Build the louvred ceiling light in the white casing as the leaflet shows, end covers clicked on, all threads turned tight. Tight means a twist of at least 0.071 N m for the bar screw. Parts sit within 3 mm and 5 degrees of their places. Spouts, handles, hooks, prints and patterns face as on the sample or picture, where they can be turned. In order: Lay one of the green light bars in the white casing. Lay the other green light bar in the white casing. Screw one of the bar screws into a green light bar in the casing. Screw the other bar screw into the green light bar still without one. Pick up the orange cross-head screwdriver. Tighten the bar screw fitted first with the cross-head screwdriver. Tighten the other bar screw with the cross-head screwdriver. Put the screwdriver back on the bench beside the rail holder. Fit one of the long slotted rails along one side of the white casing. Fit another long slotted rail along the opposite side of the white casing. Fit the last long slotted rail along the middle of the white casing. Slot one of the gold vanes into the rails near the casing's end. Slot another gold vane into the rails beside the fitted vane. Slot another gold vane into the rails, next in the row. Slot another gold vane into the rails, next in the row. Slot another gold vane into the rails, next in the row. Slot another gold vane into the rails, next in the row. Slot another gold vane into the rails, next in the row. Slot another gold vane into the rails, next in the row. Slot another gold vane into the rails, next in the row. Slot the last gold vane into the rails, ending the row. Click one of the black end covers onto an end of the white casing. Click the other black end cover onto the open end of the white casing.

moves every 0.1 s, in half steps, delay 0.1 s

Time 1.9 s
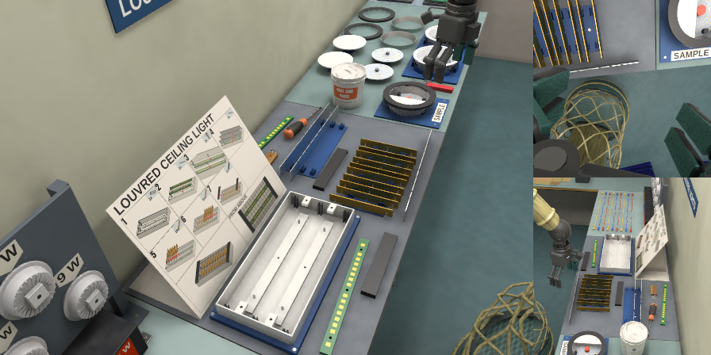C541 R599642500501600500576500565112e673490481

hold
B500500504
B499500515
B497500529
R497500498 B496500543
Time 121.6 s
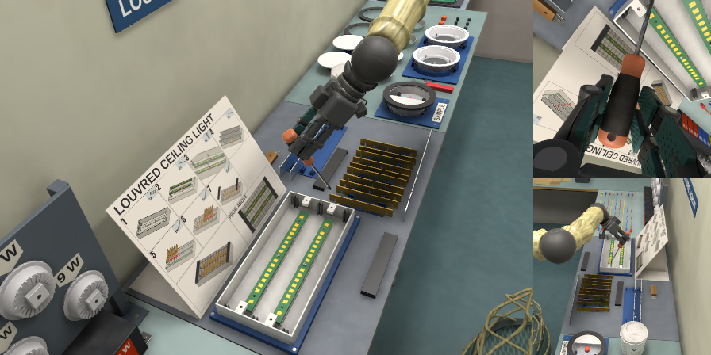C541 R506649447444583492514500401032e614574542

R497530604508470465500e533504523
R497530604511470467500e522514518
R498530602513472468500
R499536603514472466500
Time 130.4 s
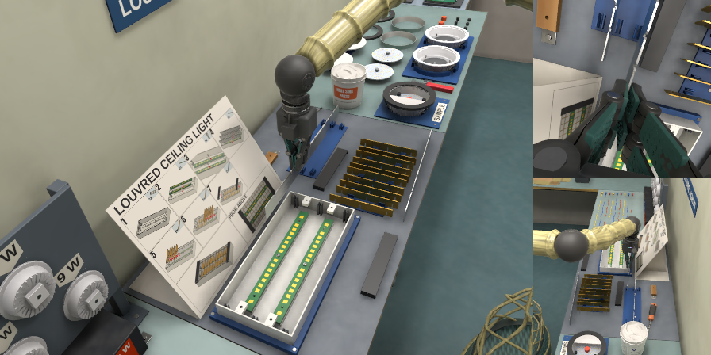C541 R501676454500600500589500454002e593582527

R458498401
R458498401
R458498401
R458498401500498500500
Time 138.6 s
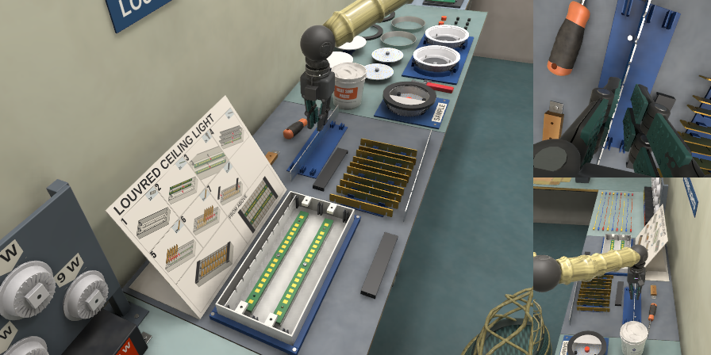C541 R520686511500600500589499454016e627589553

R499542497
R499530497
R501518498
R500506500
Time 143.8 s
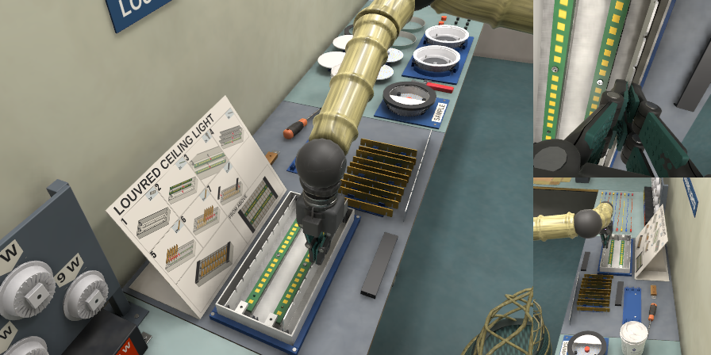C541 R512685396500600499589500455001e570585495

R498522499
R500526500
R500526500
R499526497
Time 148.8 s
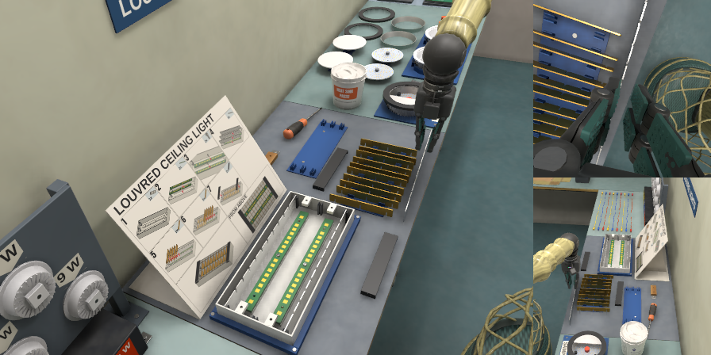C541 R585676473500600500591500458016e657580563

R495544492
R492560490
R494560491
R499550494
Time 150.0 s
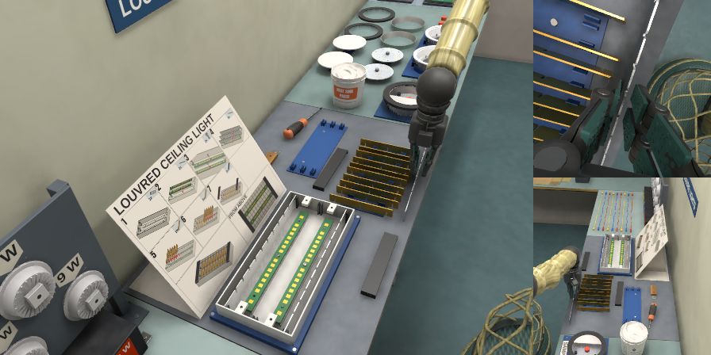C541 R584694471500600500591500459001e648588562

hold
hold
hold
R500490500
R500478500
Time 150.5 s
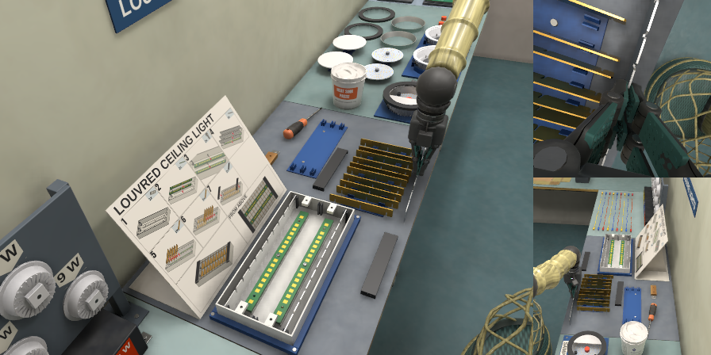C541 R584693471500600500591500459002e649587562

R500458500
R501434498
R490430489
R467440473
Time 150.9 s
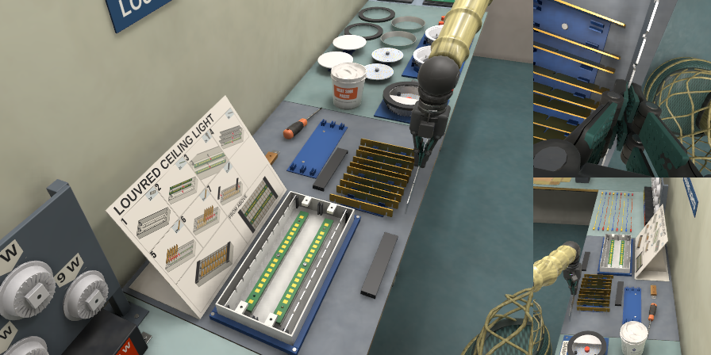C541 R584682471500600500591500459002e651581562

R443462455500502500500e429474470
R425484442e404482461
R420496436e395486453
R420498436e398490448
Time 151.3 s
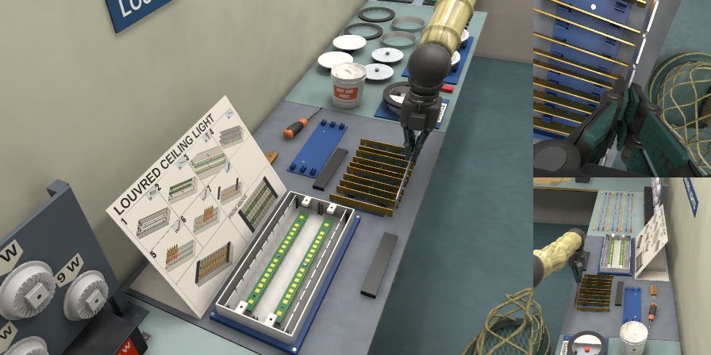C541 R568676459500600500591500458002e632576553

R418500435500502500500
R418500435
R419500433
R419498433
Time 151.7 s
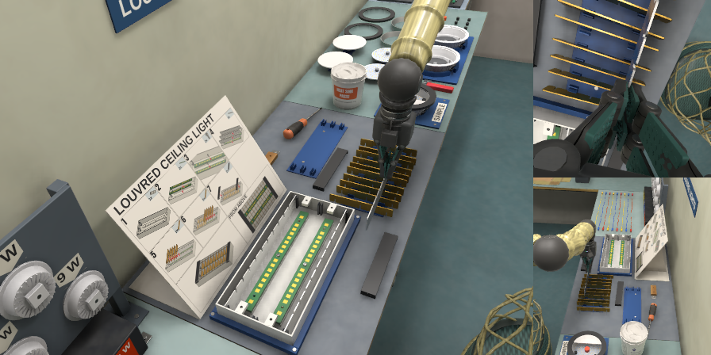C541 R551676445501600500590499457002e611574540

R418498435e424508441
R418498435499502502500
R417500437
R417500437
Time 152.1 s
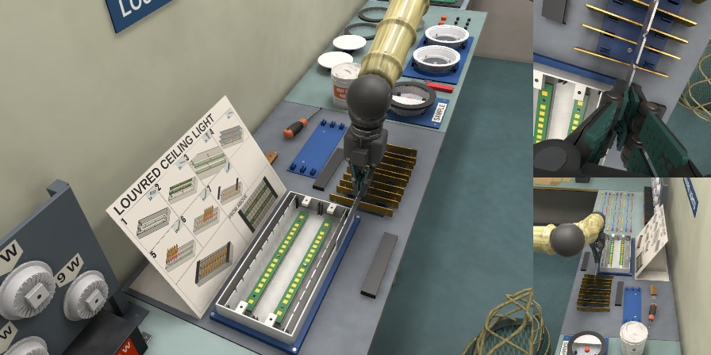C541 R533676431501600500590499457002e594575526

R418498435
R419498438
R419500438499502502500
R419500438
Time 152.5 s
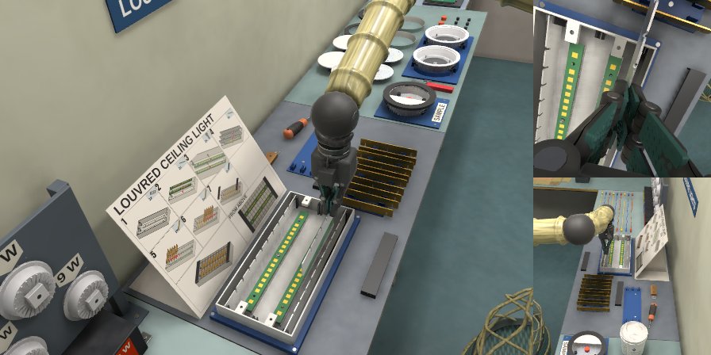C541 R517676418501600500590499456002e581578510

R420500439
R423502443501500503500
R439508455e465524443
R465516476
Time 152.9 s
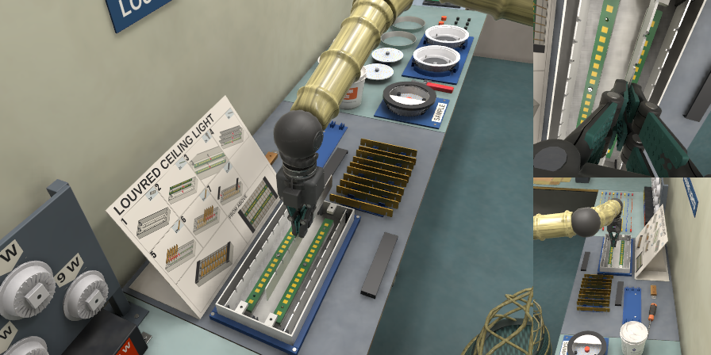C541 R499677404501600500590499456002e571582495

R486516492
R496508500
hold
hold
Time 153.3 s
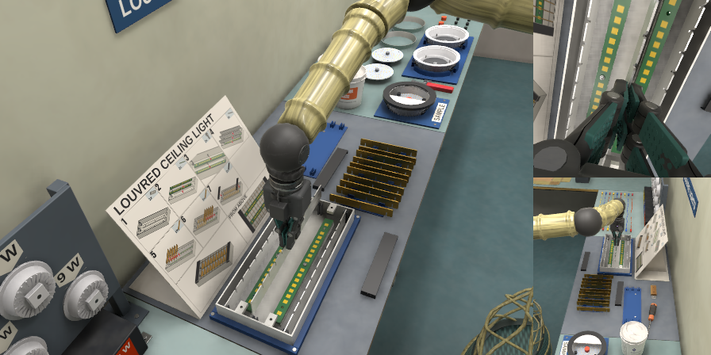C541 R497679403500600500590500456002e570584493

hold
hold
hold
R502500501
hold
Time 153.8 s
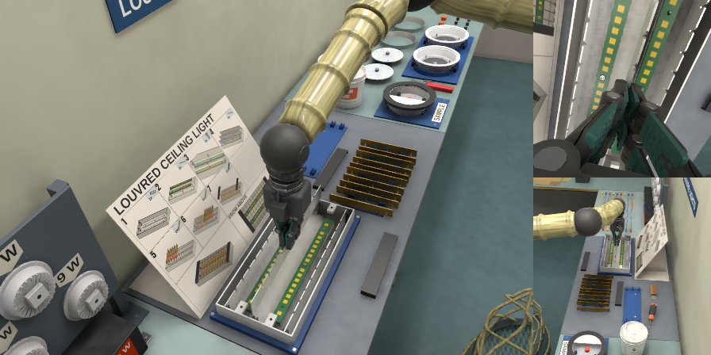C541 R498679403500600500590500456002e570584493

hold
hold
R501504498496502502500
R499510497493502503500
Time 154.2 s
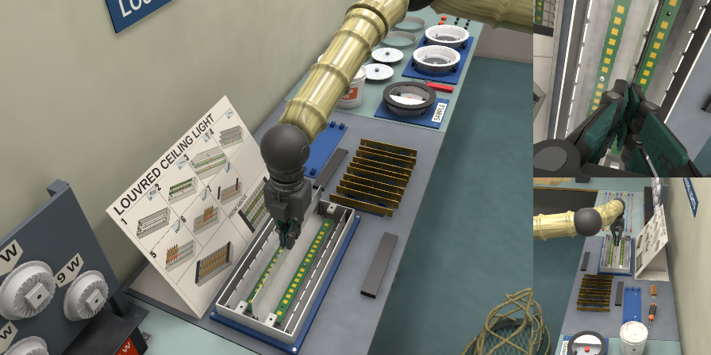C541 R498680403499600498589500455002e570584494

R498512499
R499512502
R502508501
R502504504
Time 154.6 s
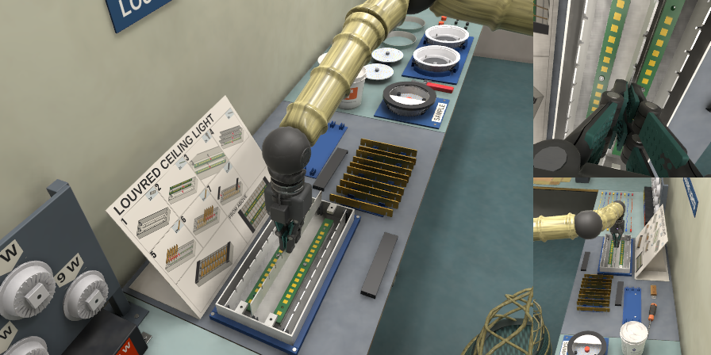C541 R498682403499600497589499455002e570586495

R503502507
R502502504
R502506501503500499500
R500510500506500499500
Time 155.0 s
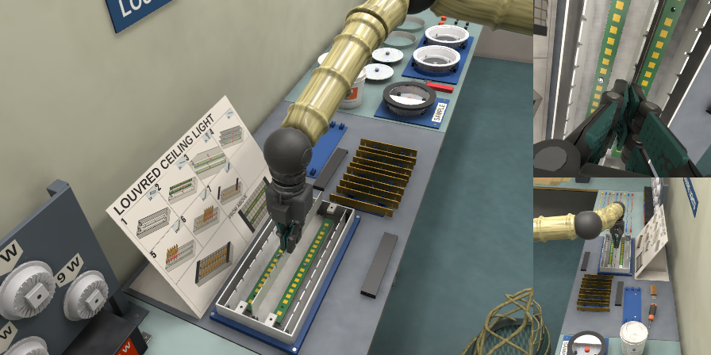C541 R498683403499600498589500455002e570586495

R500514500
R498516499504500498500
R501522498
R501528498
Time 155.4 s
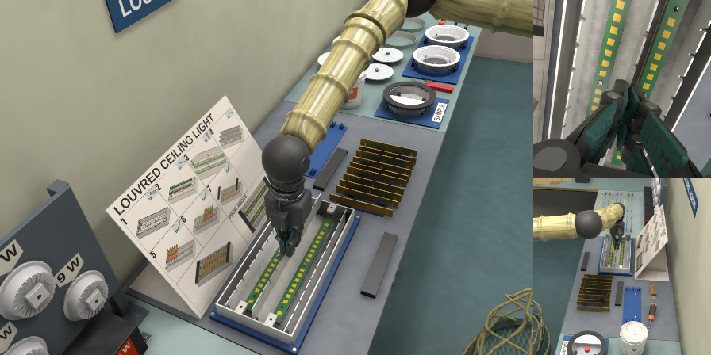C541 R498687403500600500589500455002e569588492

R500528500
R501526498
R501522498
R501516498
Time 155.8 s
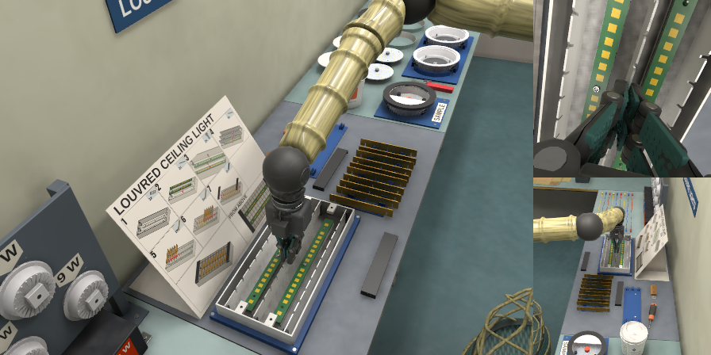C541 R498693403500600500589500455002e568591491

R501508498
hold
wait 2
R501504498500500500510
R501504498500500500506
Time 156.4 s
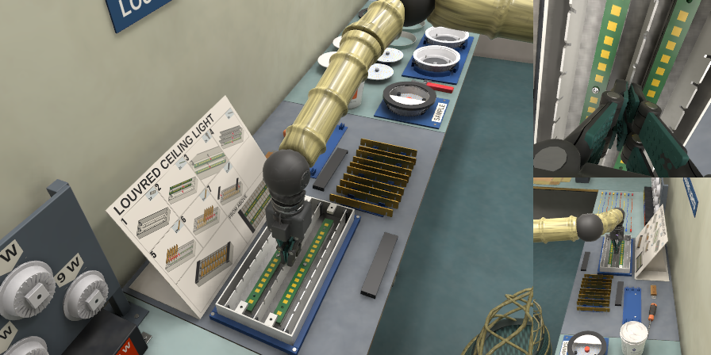C541 R498693403500600500589500455002e568591491

hold
R501500503
R501490503
R502476501
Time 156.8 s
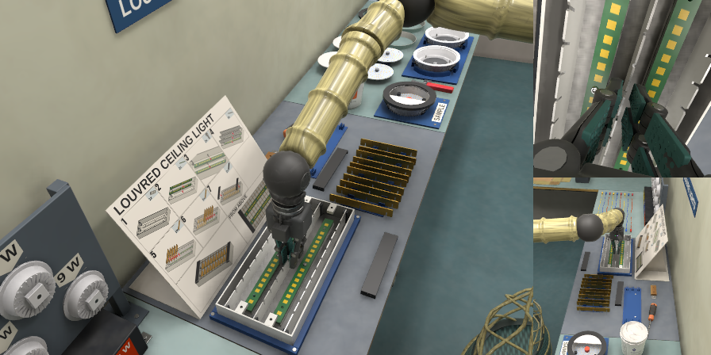C541 R498694403500600500589500455012e568591492

R507460504500496500500
R517448511500486500500
R528454520500474500500
R537478528500466500500
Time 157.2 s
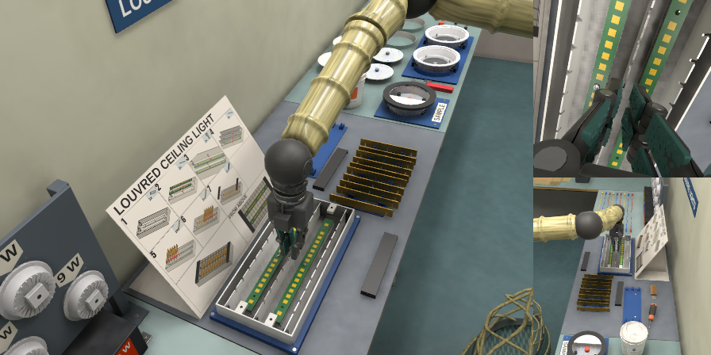C541 R500685405500600500592500462012e571585496

R542496531500464500503
R545502530501462498503
R545500530501462498500
R544500532501462498500
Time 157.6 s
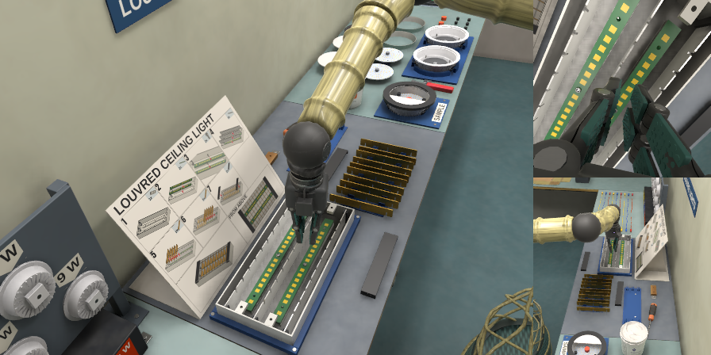C541 R511683412499600500600501493015e576584505

R544500532498462499494
R544500532498462499500
R544500532501462498500
R544500532501462498504e528504539
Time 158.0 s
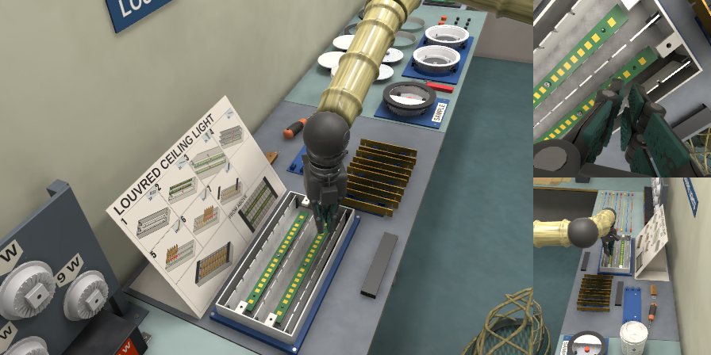C541 R520683420500600500598500522008e583583515

R542500531500462500500
R544500532500462500500
R544500532501462498500
R543500529501462498500
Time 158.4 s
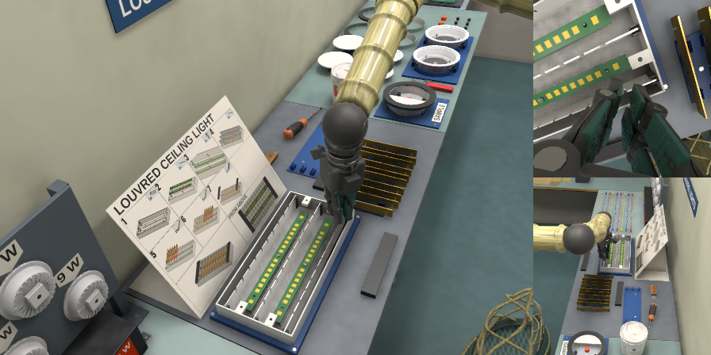C541 R529683426500600499589501546012e590583523

R543500529500462500500
R544500532500462500500
R544500532501462498500
R544502532501462498500
